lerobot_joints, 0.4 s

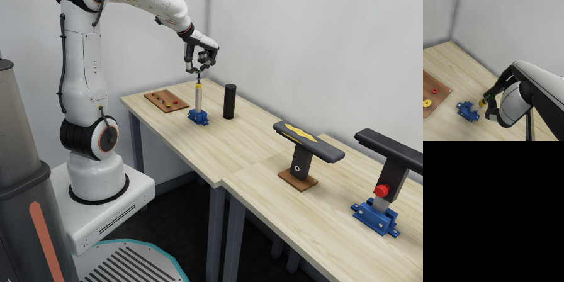R joints -11 2 110 -38 41 32, 644 68 957, 4 -1 -100, 97 -25 4, 6, tips 24 47 155, 26 83 157, 9 64 89, -14 61 79, -31 59 72. Torso joints 381. Base. Camera -379 -671 1424, 71 46 -53, 57 -82 4
{"j1.pos": -10.5, "j2.pos": 1.6, "j3.pos": 109.6, "j4.pos": -37.9, "j5.pos": 40.9, "j6.pos": 32.2, "grip.pos": 4, "thumb_x.pos": 23.9, "thumb_y.pos": 46.6, "thumb_z.pos": 155.2, "index_x.pos": 25.8, "index_y.pos": 83.1, "index_z.pos": 156.9, "middle_x.pos": 9.0, "middle_y.pos": 64.4, "middle_z.pos": 89.0, "ring_x.pos": -14.4, "ring_y.pos": 61.3, "ring_z.pos": 79.2, "little_x.pos": -31.4, "little_y.pos": 59.2, "little_z.pos": 71.8, "t1.pos": 381.4, "forward.pos": 0.0, "left.pos": 0.0, "turn_left.pos": 0.0}

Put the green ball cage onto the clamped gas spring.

{"j1.pos": -10.5, "j2.pos": 1.8, "j3.pos": 109.6, "j4.pos": -38.0, "j5.pos": 40.7, "j6.pos": 32.4, "grip.pos": 0, "thumb_x.pos": 24.6, "thumb_y.pos": 52.3, "thumb_z.pos": 153.0, "index_x.pos": 26.6, "index_y.pos": 77.7, "index_z.pos": 154.3, "middle_x.pos": 9.1, "middle_y.pos": 64.5, "middle_z.pos": 89.0, "ring_x.pos": -14.7, "ring_y.pos": 61.0, "ring_z.pos": 79.6, "little_x.pos": -31.2, "little_y.pos": 59.1, "little_z.pos": 71.6, "t1.pos": 381.4, "forward.pos": 0.0, "left.pos": 0.1, "turn_left.pos": 0.0}
